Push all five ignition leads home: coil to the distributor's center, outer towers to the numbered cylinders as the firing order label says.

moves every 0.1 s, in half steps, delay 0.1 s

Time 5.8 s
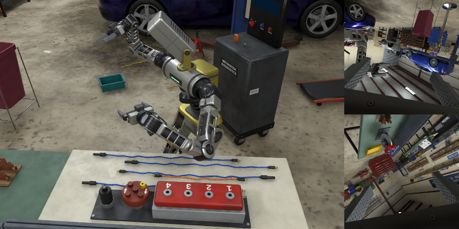C536 R400659644427529438553466422110e440701722 L449698542449520584415500448110e534733507

B513500500
B503500502
R503498503 B499500509
B499500519
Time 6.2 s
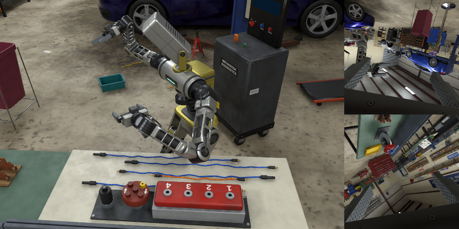C536 R396659641427529438553466422110e433701718 L446698539448520583415500447110e528733503

R499500498 B500500530
B501500539
R501500497 L502500499 B501500547
B500500555
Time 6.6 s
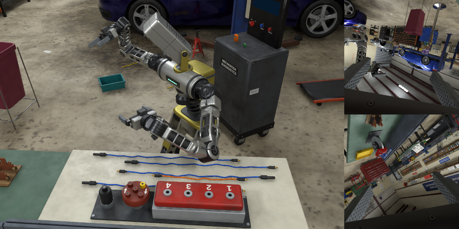C536 R395659629434528431561466428110e426701711 L455698532440520578421499439110e539733504

B500500562
B500500568
B500500573
L502500499 B500500576
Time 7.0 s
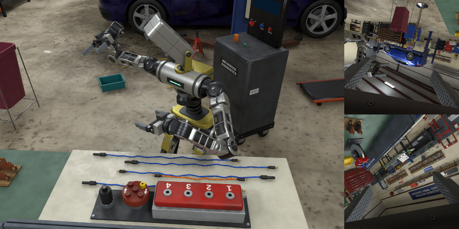C536 R396659603449529419574466441110e411700692 L473698521426520564434499425110e560733509

B500500578
B500500579
B500500578
B500500576
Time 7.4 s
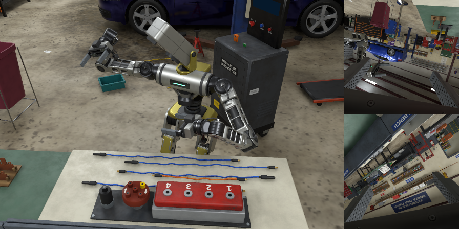C536 R404659574470529409586466461110e397700663 L499698512413520545454499411110e586733522

R500500500 B500500573
B500500569
B500500563
B500500556
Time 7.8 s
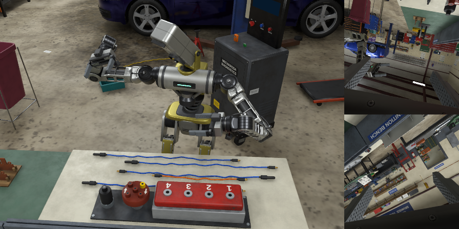C536 R417659549490529405592466481110e391700634 L524698510405520524475499403110e607733539

L498500501 B500500548
B500500540
L497500499 B500500531
R498500501 B500500521
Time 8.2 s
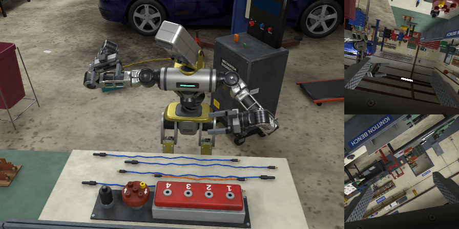C536 R429659535504529404594466494110e391700614 L539698511403520511489499401110e618734553

B500500511
R497498503 L498500501
R499498503
R500500500
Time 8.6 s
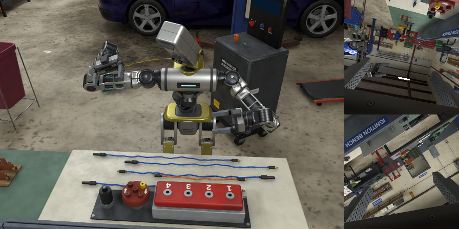C536 R431658533507528404594466497110e391701608 L542698512402520508492499400110e621733557

hold
hold
hold
R530502498500486496500 L488474508507502510500
R562504497501472488500 L475446518516504521500
